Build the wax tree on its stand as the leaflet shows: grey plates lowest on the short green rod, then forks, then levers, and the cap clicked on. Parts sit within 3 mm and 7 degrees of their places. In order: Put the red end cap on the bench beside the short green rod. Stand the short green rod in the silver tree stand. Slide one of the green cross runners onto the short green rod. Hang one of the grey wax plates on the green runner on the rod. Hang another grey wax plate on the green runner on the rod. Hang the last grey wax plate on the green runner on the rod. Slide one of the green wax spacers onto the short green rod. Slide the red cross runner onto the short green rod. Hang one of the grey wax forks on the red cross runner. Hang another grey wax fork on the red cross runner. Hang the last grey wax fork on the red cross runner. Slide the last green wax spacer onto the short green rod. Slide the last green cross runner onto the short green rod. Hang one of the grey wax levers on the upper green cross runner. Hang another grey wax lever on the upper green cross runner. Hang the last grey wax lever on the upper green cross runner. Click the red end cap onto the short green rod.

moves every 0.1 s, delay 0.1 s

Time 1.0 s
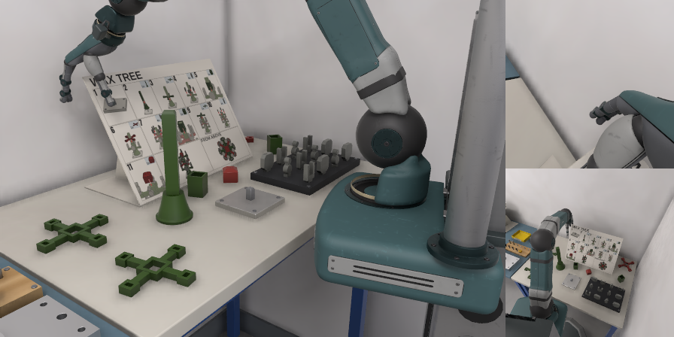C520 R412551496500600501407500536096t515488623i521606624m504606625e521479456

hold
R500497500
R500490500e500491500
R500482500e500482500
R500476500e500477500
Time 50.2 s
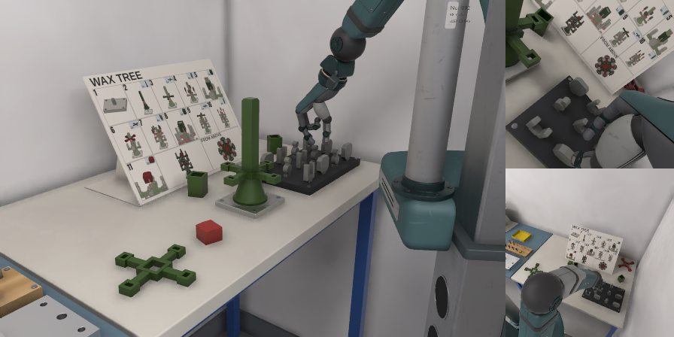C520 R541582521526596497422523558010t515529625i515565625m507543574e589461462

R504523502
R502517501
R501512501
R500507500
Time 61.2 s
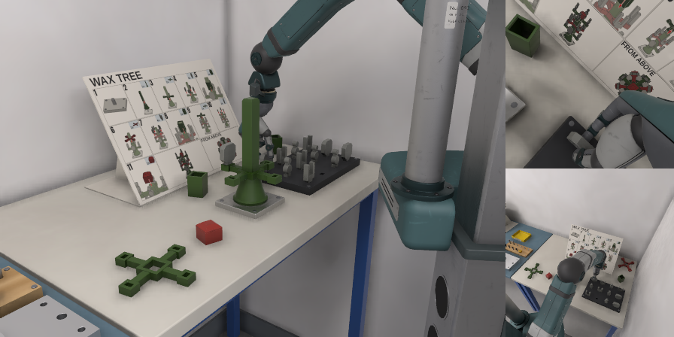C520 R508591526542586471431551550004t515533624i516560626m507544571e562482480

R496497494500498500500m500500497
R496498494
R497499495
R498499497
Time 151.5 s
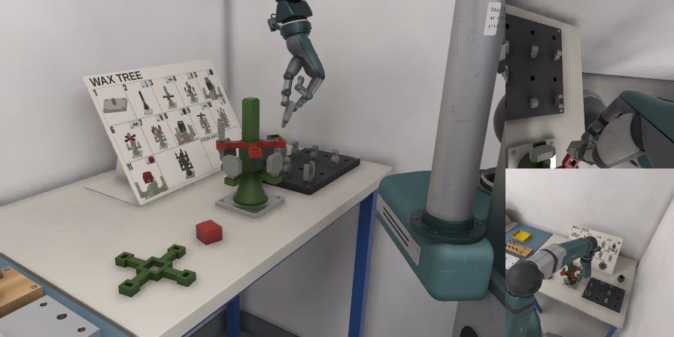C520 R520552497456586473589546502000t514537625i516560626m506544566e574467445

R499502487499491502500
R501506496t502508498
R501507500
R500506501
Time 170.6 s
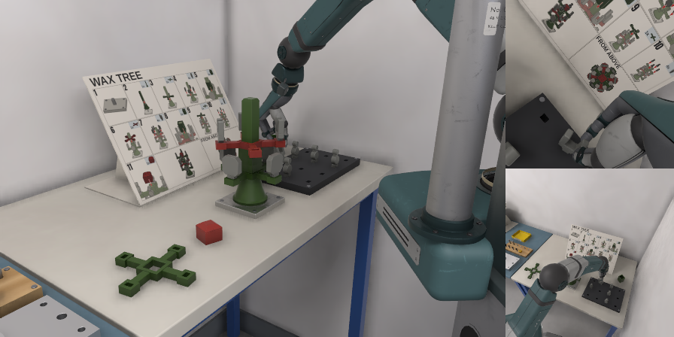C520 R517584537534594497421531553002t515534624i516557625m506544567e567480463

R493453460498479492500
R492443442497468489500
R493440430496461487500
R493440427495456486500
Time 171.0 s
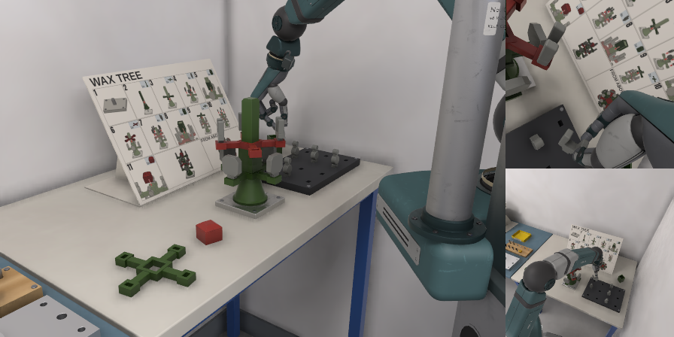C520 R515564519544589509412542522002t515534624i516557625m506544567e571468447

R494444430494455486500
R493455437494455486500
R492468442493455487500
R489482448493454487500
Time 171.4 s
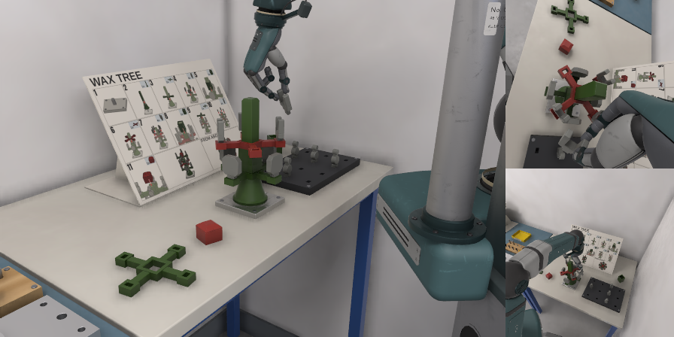C520 R513543493546582534426557465002t515534624i516557625m506544567e575462433

R486493453492455488500
R483498459492455489500t501505499
R481501463491456490500
R480507468491460491500
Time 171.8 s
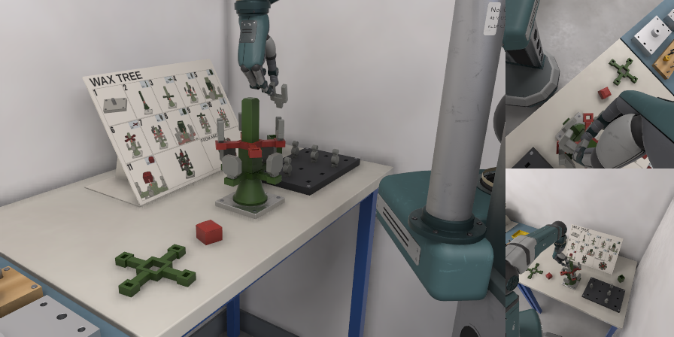C520 R507540476533580550466560428002t515534624i516557625m506544567e572462430

R481514473491465492500
R487523482493475494500
R492529489496485497500
R497526496498493499500
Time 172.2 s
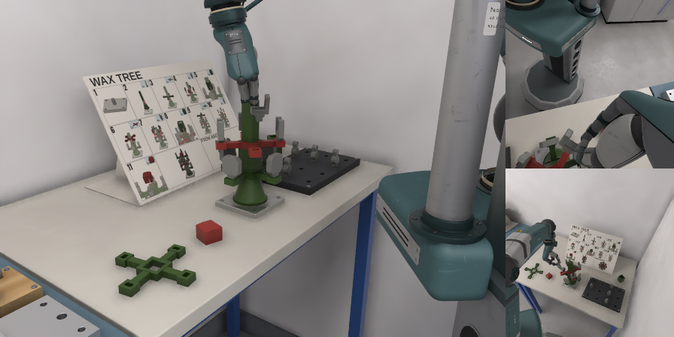C520 R499547464515583553515551415002t516534624i516558625m506544567e563466428

R500518500
R501510501
R501506501
hold
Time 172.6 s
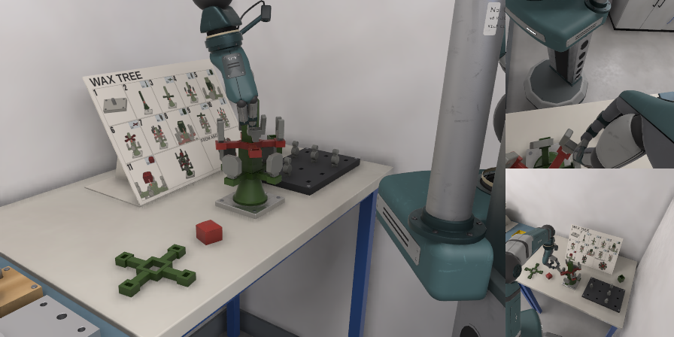C520 R498554463513584553518550416002t516534624i516558625m506544567e561467429

hold
hold
R499501502501502501500
R499503503501504501500
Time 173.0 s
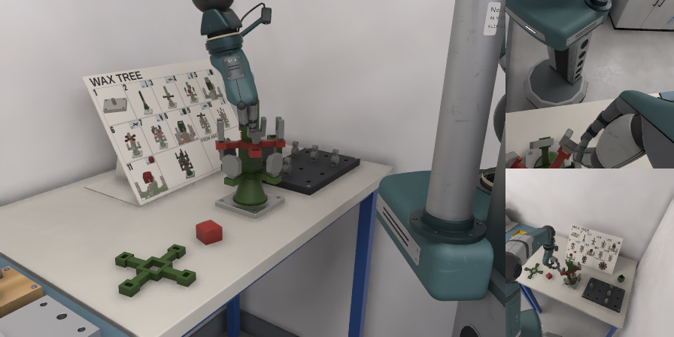C520 R498555464513584553517551416002t516534624i516558625m506544567e561467429

R499504502
R500504501
R500506500
R500507499
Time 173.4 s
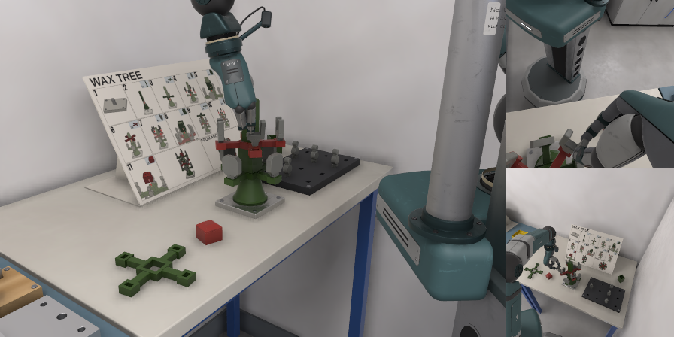C520 R498557464515583553515551416002t516534624i516558625m506544567e560468430

R501507497
R501505496
R501504500
R499503506500501501500
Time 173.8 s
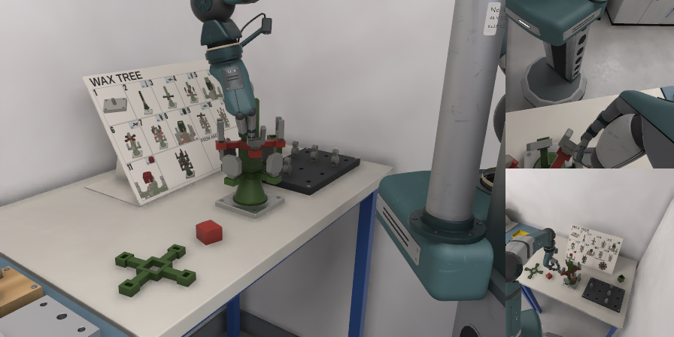C520 R498559464515583553515552416002t516534624i516558625m506544567e560468430

R499503509500502500500
R499502509500502500500
R499502508500502500500
R498502507
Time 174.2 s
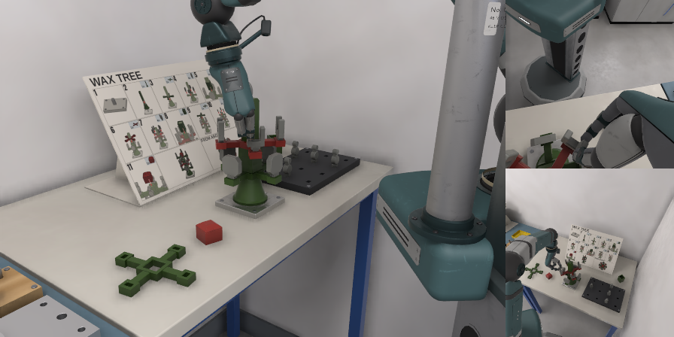C520 R498560467516583553513552415003t515533625i516557625m506544567e559469431

R499501505
hold
hold
hold
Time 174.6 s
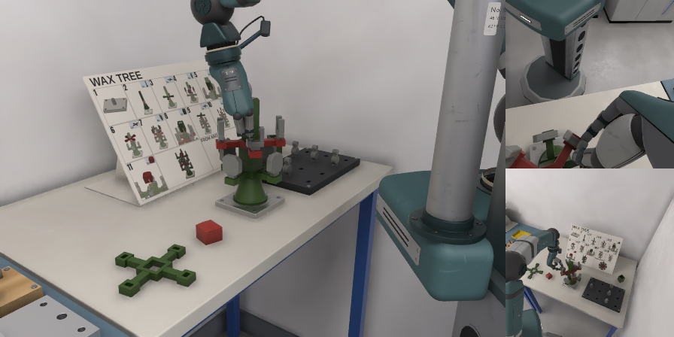C520 R498560468516583553512552415004t515532625i516558625m506544567e558470432

Rt501505498i500496499
Rt500502500i500499500
Rt500499500i500501500
Rt500497500i500503500
Rt500495500i499505500
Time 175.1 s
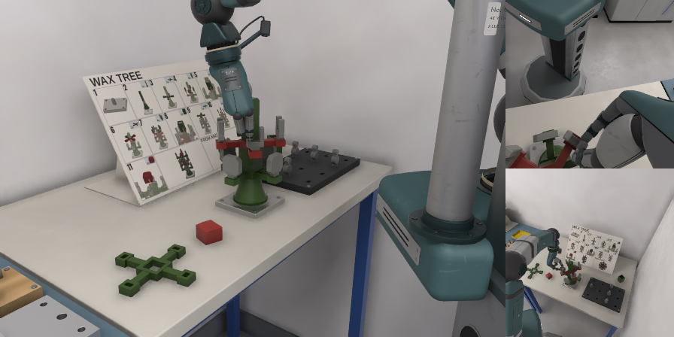C520 R498560468516583553512552415006t515530625i516559626m506544567e558470432

Rt500494500i499508500m500500502
Rt500497500m500500505
Rt500500499i500503500m500500505
Rm500500505
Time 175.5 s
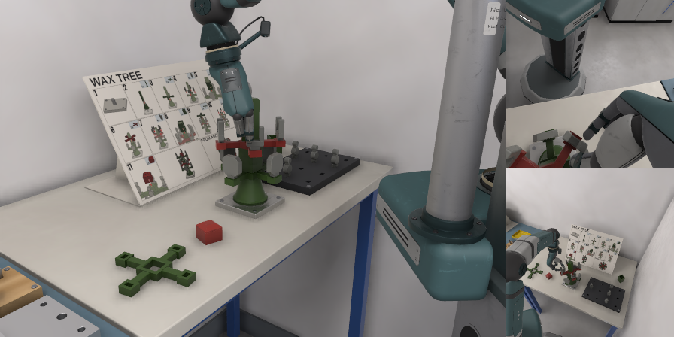C520 R498560468516583553512552415014t515525625i515566626m507544569e558470432

Rm500500502
R500499500m500500502
R500496500
R500492500
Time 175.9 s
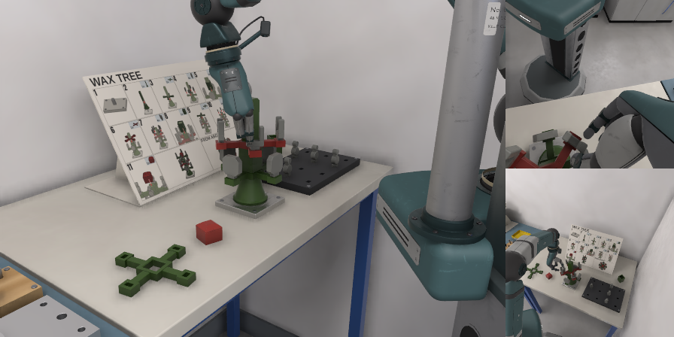C520 R497560468516583553512552415013t515527624i515567626m507543573e558470432

R500484500
R500475501500501500500
R499469504501504501500
R498469507502507501500
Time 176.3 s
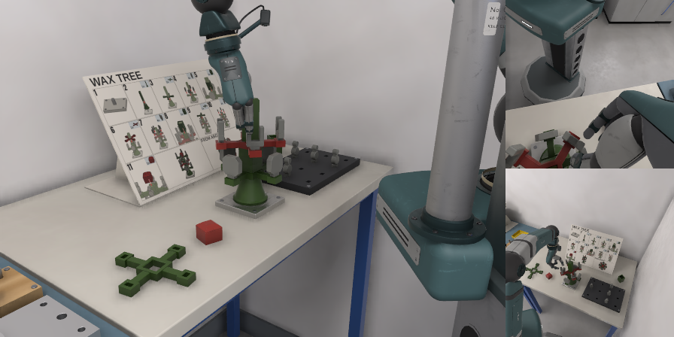C520 R497552469516583553511552415013t515527624i515567626m507543574e561468431

R498480506
R499492502
hold
hold
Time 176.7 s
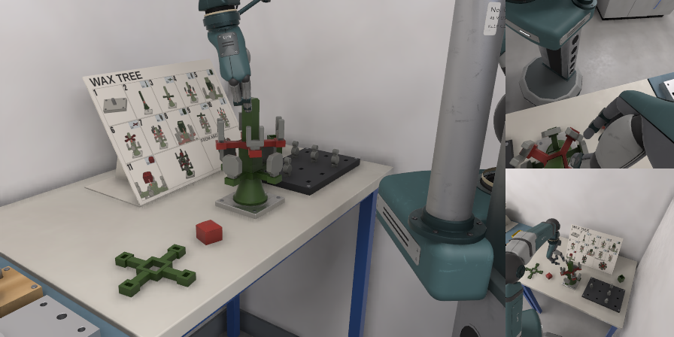C520 R497545471519583553506553415013t515527624i515567626m507543574e561468431

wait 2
Rt500499500i500502500m500500501
Rt500491502i500512502m499501512
Rt500477502i500525501m498510532
Rt500469500i504531499m496539546
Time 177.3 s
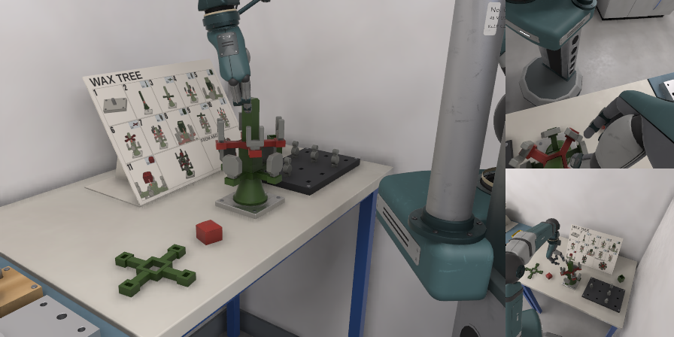C520 R497545470519583553506553415022t515522625i515574627m506543581e561468431

Rt500470497i504525497m497559537
Ri505516497m500544519
Rm501526502
Rm501512499
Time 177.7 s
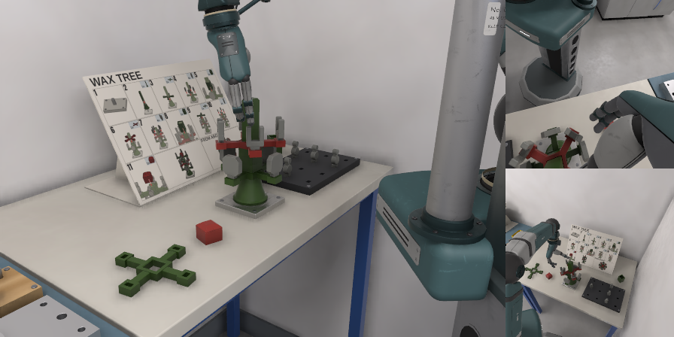C520 R497545470519583553506553415096t515489624i520605624m504597626e561468431

hold
Rm500504500
R499496503501503501500t500511501i500488501m500487500
R498490508502507502500m500487500
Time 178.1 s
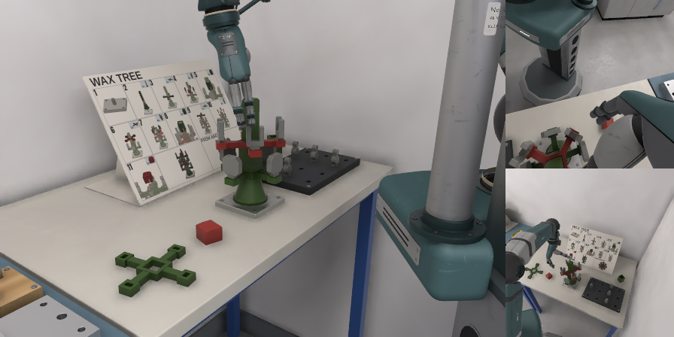C520 R497545470519583553506553415096t515488623i521606624m504606625e561468431

R496488518504515503500t500514500i500486500m500487500
R494490530506525505500t500512500i500488500m500488500
R492493542508534508500t500513500i500487500m500488500
R492497549508540509500t500503500i500498500m500499500
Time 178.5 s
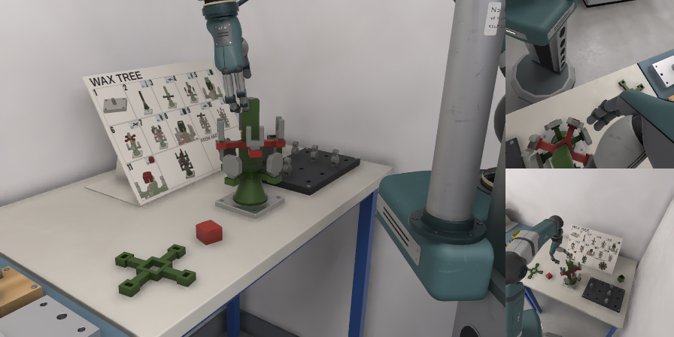C520 R495541480528580552480558421067t515505624i521587625m504587625e560470436

R494499553508542510500t500507500i500497500m500499500
R496500556508543511500i500496500m500496500
R499499558507544512500i500495500m500495500
R503499559506544513500m500495500
